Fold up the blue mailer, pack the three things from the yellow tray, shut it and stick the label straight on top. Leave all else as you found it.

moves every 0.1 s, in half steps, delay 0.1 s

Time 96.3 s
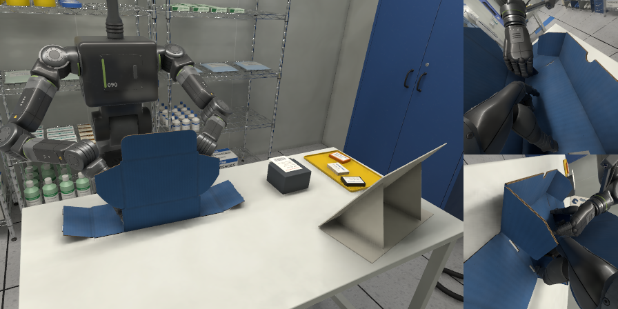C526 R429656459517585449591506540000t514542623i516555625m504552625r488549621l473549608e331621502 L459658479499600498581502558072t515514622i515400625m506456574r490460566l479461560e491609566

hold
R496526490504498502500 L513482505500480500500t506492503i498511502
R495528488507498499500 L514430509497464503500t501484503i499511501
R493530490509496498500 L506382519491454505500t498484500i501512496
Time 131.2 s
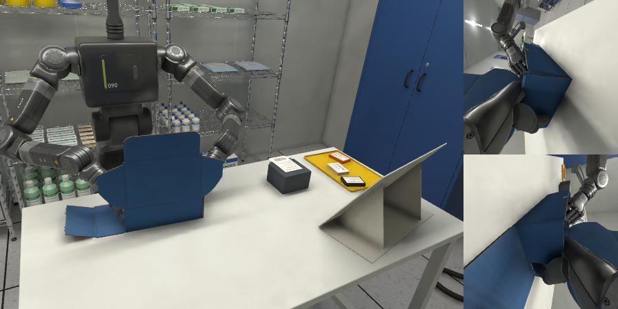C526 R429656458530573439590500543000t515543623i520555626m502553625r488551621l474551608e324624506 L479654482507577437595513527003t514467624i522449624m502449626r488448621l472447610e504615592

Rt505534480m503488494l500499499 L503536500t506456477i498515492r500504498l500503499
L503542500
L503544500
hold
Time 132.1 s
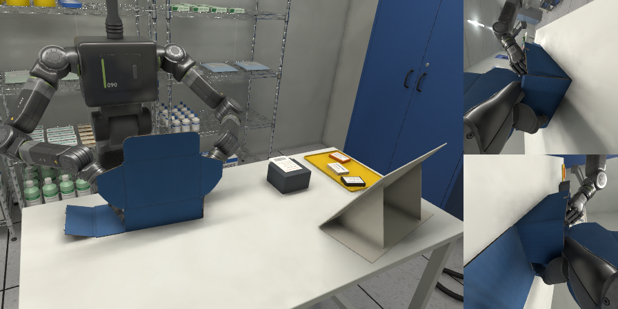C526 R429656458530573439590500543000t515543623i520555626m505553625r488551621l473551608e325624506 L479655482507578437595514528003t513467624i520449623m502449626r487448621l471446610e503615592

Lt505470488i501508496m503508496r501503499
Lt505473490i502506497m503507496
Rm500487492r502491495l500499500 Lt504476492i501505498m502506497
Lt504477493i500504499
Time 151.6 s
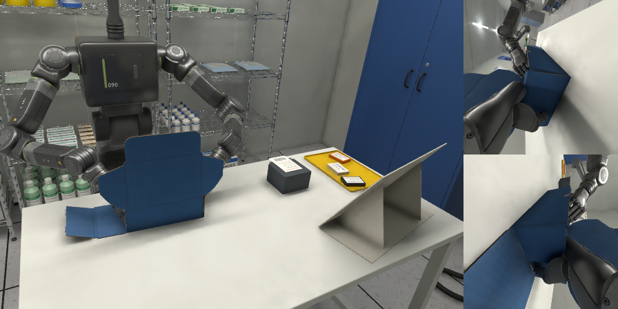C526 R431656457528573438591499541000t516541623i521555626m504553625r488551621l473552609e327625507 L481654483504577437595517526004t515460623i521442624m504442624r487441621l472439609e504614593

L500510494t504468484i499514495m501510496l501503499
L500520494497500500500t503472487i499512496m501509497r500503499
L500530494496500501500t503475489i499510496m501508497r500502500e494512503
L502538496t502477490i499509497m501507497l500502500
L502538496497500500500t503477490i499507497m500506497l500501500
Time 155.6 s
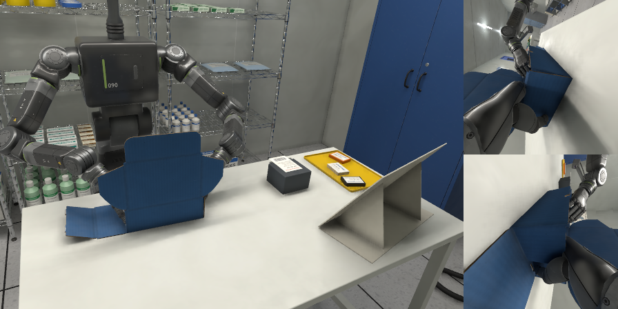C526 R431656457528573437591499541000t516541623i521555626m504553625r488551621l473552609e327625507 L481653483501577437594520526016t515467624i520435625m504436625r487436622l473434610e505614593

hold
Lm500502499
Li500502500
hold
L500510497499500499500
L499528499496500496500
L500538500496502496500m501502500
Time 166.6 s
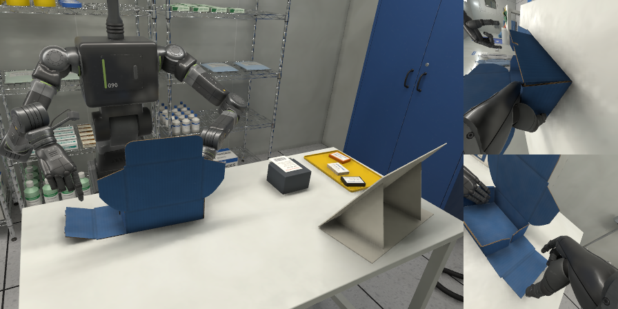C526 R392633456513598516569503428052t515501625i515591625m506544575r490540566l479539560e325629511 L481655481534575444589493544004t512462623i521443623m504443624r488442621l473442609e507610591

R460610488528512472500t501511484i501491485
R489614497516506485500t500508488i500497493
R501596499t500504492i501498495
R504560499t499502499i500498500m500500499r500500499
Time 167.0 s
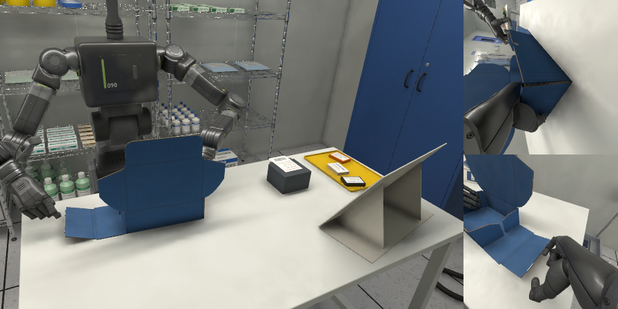C526 R381652454536587533563503423032t516514610i516579610m506544575r490540566l479539560e319635522 L481655481534575444589493544004t512462623i521443623m504443624r488442621l473442609e507610591

Rt500506500i501493498m500500497r500500498l500500498
Rt500501500i500499500m500500499r500500499l500499500
Rt500505498i500496498m500500498r500500499l500500499
Rt500497499i499503499m500500502r500500501l500500501
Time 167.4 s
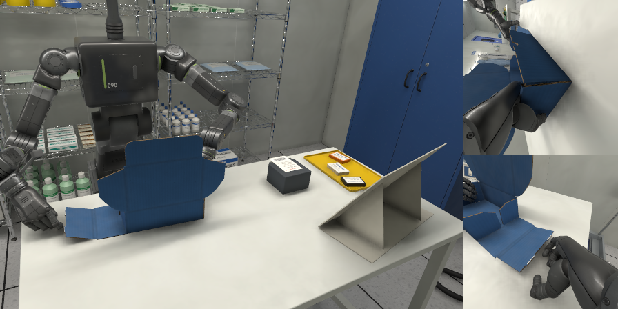C526 R382660454536587533563503423026t516518608i516575609m506544573r490540565l479539559e320637524 L481655481534575444589493544004t512462623i521443623m504443624r488442621l473442609e507610591

Rt500497499i500503499
hold
R506502497
R528504507
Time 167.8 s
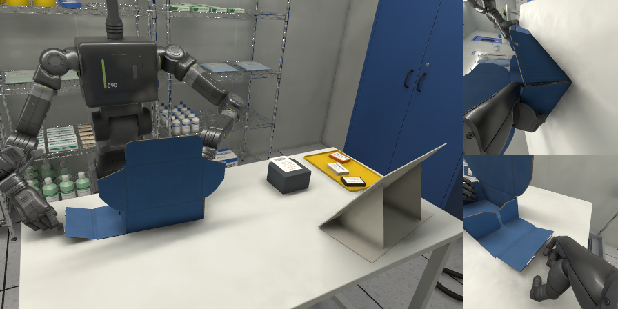C526 R382660454536587533563503423030t516516607i516578607m506544575r490540566l478539559e319637524 L481655481534575444589493544004t512462623i521443623m504443624r488442621l473442609e507610591

R553506517501502501500
R567504523e535516512
R570504526e536516510
R567504529e535514509
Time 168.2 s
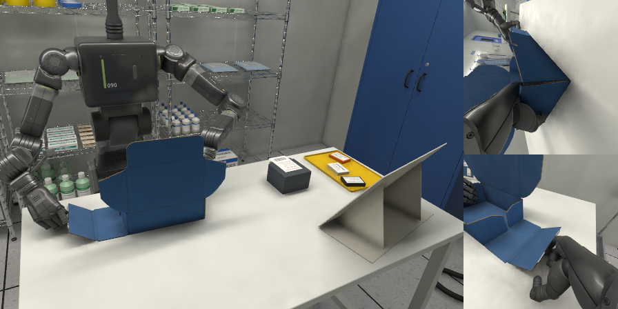C526 R390660457536587533562504422030t516516607i516578607m506544575r490540566l478539560e323639525 L481655481534575444589493545004t512462623i521443623m504443624r488443621l473442609e507610591

R558500523
R547500516504504502500
R539498513506508503500
R529484508503508506500
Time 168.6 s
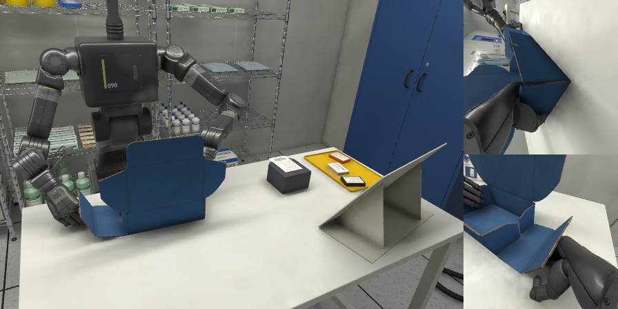C526 R400660462536587534561505421030t516516607i516578607m506544575r490540566l478539560e329641527 L481655481534575444589493545004t512462623i521443623m504443624r488443621l473442609e507610591

R524470508498502510500
R527456508496498514500i500499501
R531450510498494521500
R539448513494492527500
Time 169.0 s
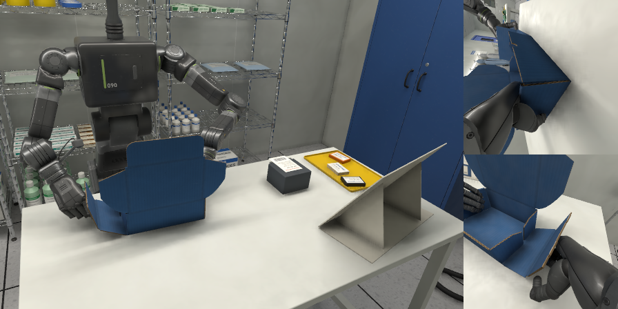C526 R404654463532589531557508419030t516516607i516578608m506544575r490540566l478539560e332640525 L481655481534575444589493545004t512462623i521443623m504443624r488443621l473442609e507610591

R546452515493492531500
R552460518493492528500
R552470518494492527500
R550478517496492525500i500501499
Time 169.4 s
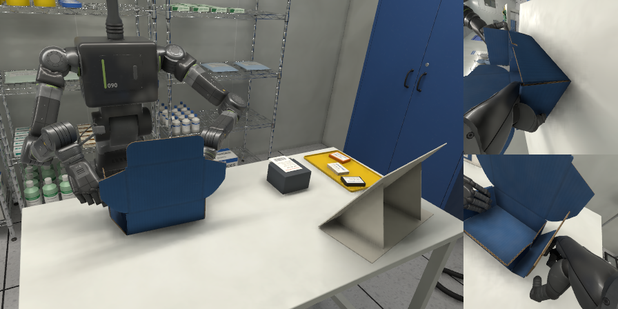C526 R410646466516594528558514420030t516516607i516577608m506544575r490540566l478539560e339636517 L481655481534575444589493545004t512462623i521443623m504443624r488443621l473442609e507610591

R545482513496492522500
R529476508496492517500
R513466502495494513500
R511456501495496510500
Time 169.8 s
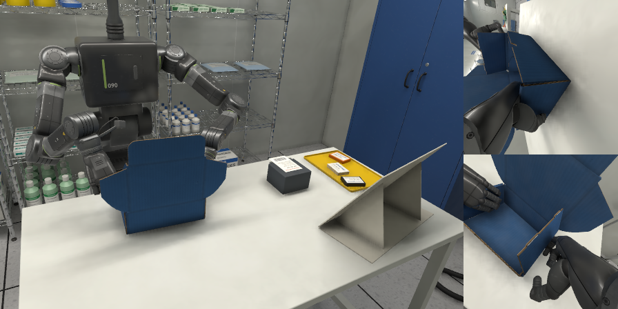C526 R418641469500597526560520423030t516516607i516577607m506544575r490540566l478539560e347631511 L481655481534575444589493545004t512462623i521443623m504443624r488443621l473442609e507610591

R518456502495496510500t499497503i499503504
R528464510494494511500t499496504i499506507
R532478514491488511500t500498503i499504505
R532492517487476509500t500495508i500509510
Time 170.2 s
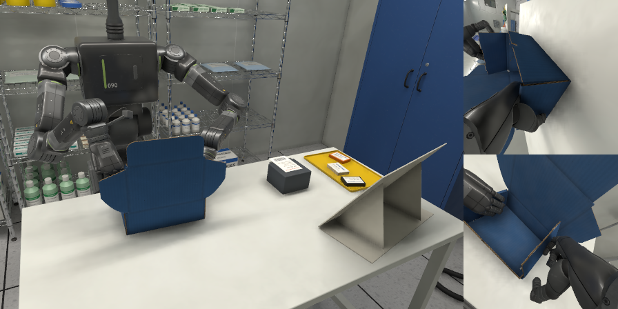C526 R421633470492597521561521424035t515513610i515582613m506544575r490540566l478539560e353627507 L481655481534575444589493545004t511462623i521443623m504443624r488443621l473442609e507610591

R523502514483464505500i500505506
R512510508483450502500t500494508i502511510
R504516502483438499500t500497505i502505505
R492516491485430498500t500495506i503507505
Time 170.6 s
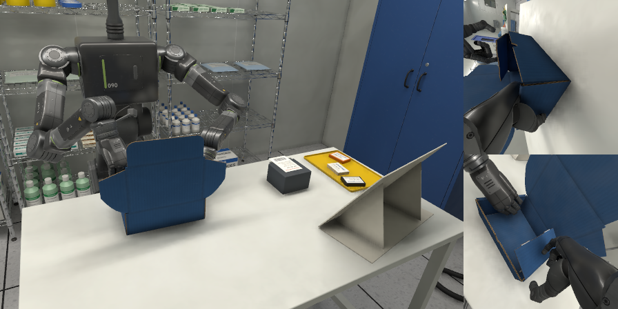C526 R425633472486599509575516436043t515508618i514588622m506544575r490540566l478539560e353625505 L481655481534575444589493545004t511462623i521443623m504443624r488443621l473442609e507610590

R483514481482424495500i503500502
R480512472479422492500t500493503i502505502
R485512468476424489500t501489501i502509499
R490512466478428490500t500486499i502512497
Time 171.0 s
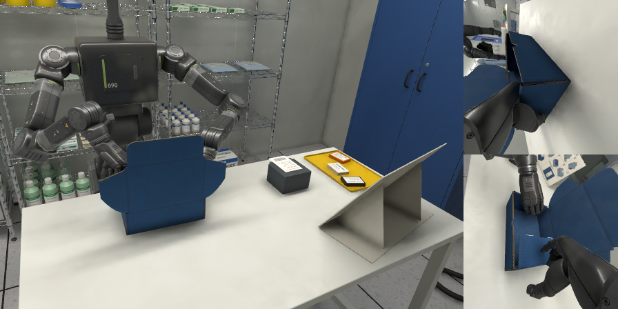C526 R422635469491599486598507484054t515500625i516595627m506544575r490540566l478539560e344624504 L481655481534575444589493545004t511462623i521443623m504443624r488443621l473442609e507610591

R495510464479434492500
R500506473486456494500i501505498
Ri500505497 L501526501
Ri499506497
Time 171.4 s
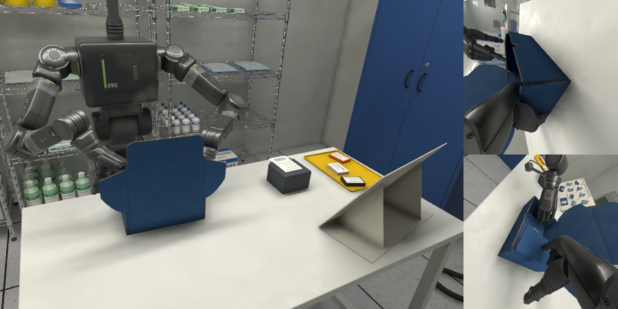C526 R422636463503596474598502519070t515489623i518603625m506544575r490540566l478539560e338622502 L481655481534575444589493545004t511462623i521443623m504443624r488443621l473442609e507610591

hold
Ri498506497
Ri498506497
Ri499502499
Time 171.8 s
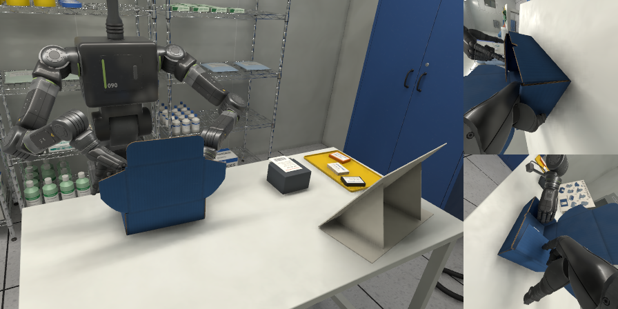C526 R422636463504596473598501521071t515488623i516604624m506544575r490540566l478539560e337622502 L481655481534575444589493545004t512462623i521443623m504443624r488443621l473442609e507610590

Ri501501500m499500511r500499505l501499501
Ri503501500m498509532r499501525l502497513
Ri504501500m498538546r497526550l499509538
Ri503501500m498559536r497556549l493542546
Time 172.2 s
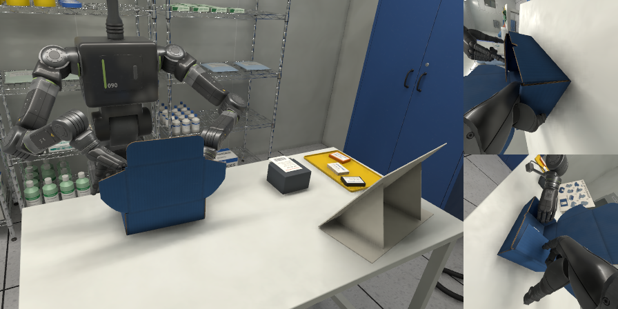C526 R422636463504596473598501520073t515488623i517605624m505547599r489539583l480536569e337622502 L481655481534575444589493545004t512462623i521443623m504443624r488443621l473442609e507610590

R501502499m500551516r499557528l491562528
Ri503501500m500524502r500536505l495553504
Rm500509500r500519498
Ri504501500r500510498l500510495
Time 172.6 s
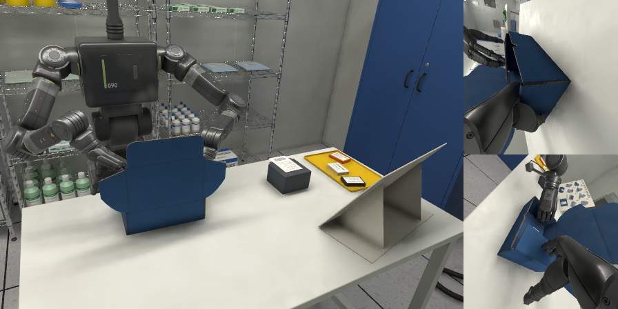C526 R422636463504596473598501520096t515488623i519606624m504603625r488599623l472598605e337622502 L481655481534575444589493545004t512462623i521443623m504443624r488443621l473442609e507610591

R510506491499494496500t500504501i502496501m500495500r500498499l500498501
R527512473498484483500m500496499r500496500l500498501
R533516468499478472500t500508501i500492501m500492500r500496500l500494503
R524518473499476466500i500493500m500495500r500496500l500499500
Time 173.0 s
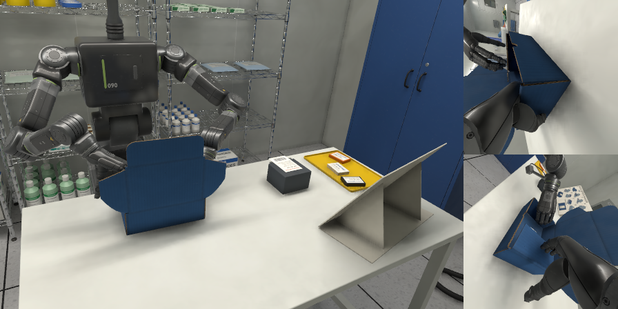C526 R425637460513595473596495527094t515492624i521602625m504601625r487601622l472600605e338622502 L481655481534575444589493545004t511462623i521443623m504443624r488443621l473442609e507610590

R513516485499478469500t500505500i500494500m500495500l500496502
R513514491499480472500t500504500i500494500m500495500r500496500l501496502
R516510494497482476500t500505500i500493500m500495500r500496500l501493503
R519510494497482476500t500505500i500493500m500495500r500496500l500498501
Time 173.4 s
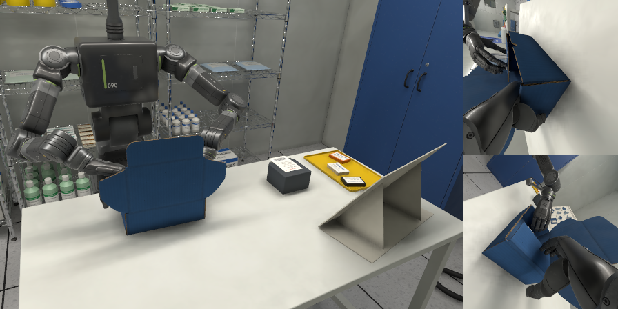C526 R429639458536590476588476540080t515499624i521594625m504594625r488596622l472595607e338625505 L481655481534575444589493545004t512462623i521443623m504443624r488443621l473442609e507610591

R517508495495484480500t500505500i500493500m500495500r500496500l500497501
R514506498496488487500t500505500m500495500r500495500l500496501
R513504499493492493500t500505500i500494501m500495500r500495500
R510502499493494495500t500504500m500495500r500495500l500495501
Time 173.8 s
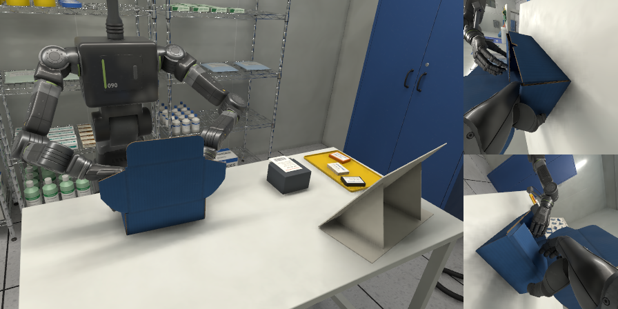C526 R432640458548585478581467549068t515505624i521587625m504588625r488592622l472590609e340627506 L481655481534575444589493545004t512462623i521443623m504443624r488443621l473442609e507610591

R510506502492496500500t500504500i500494500m500495500r500495500l500494500
R513510505488502505500t500504500m500495500r500495500
R512520508484510515500t500504500i500495500m500495500r500495500l500496500
R508530509479518524500t500504500i500496500m500495500r500495500l500496500
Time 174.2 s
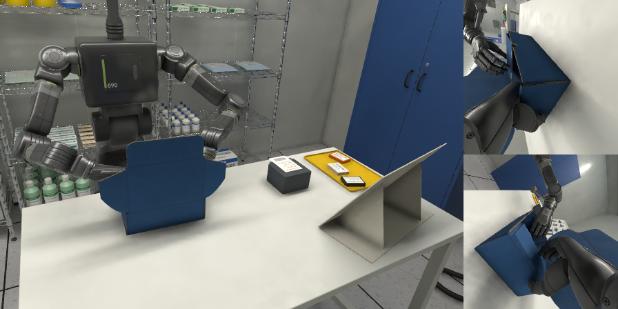C526 R434641459548583473580471553056t515510624i521580625m504581625r488584622l473583609e340628507 L481655481534575444589493545004t512462623i521443623m504443624r488443621l473442609e507610591

R502532509478520526500t500499500i500495500m500495500r500495500l500495500e495512513
R500530506479516522500t500501500i501500500m500499500r500494500l500495500
R498524504484514518500t501507500i500498500m500500499r500493500l500496500
R494522500485512516500t501509500i500497500m500499500r500494500
